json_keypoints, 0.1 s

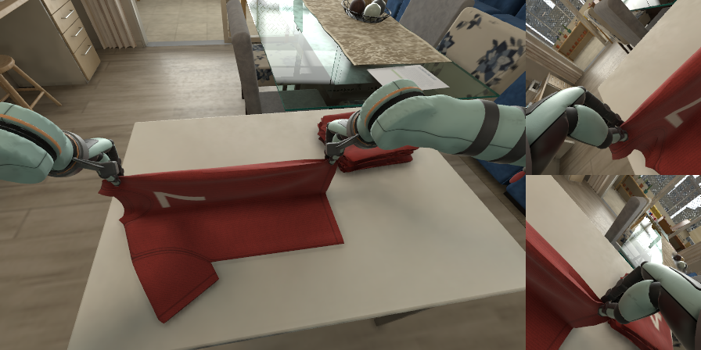R 522 -215 139, 1 -1 -100, 100 2 1, 0, tips 13 28 105, 18 41 105, 3 41 106. L 514 217 138, 0 0 -100, -100 -2 0, 0, tips 12 -29 105, 18 -41 105, 3 -42 106. Base. Head -8 38. Camera 191 -12 503, 63 -11 -77, -14 -99 3
{"right": {"points": [521.4, -214.7, 259.2, 512.1, -215.6, 139.1, 532.3, -215.1, 139.3], "thumb": [13.0, 28.3, 105.1], "index": [17.9, 41.2, 105.2], "middle": [3.3, 41.1, 105.5]}, "left": {"points": [513.9, 217.5, 258.4, 504.3, 217.0, 138.4, 524.3, 217.4, 138.5], "thumb": [12.4, -28.7, 105.1], "index": [17.8, -40.7, 105.0], "middle": [2.9, -41.6, 105.9]}, "base": [0.0, 0.0, 0.000], "head": [-0.139, 0.665]}

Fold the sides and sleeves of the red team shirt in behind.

{"right": {"points": [501.4, -215.9, 275.8, 491.6, -216.8, 155.8, 511.6, -216.3, 155.8], "thumb": [19.9, 72.9, 77.0], "index": [13.9, 12.1, 86.2], "middle": [5.0, 25.2, 95.4]}, "left": {"points": [494.0, 217.3, 275.0, 483.9, 216.8, 155.1, 503.9, 217.3, 155.0], "thumb": [19.3, -72.0, 76.7], "index": [14.2, -13.0, 86.2], "middle": [5.3, -25.2, 95.2]}, "base": [0.1, -0.1, 0.000]}
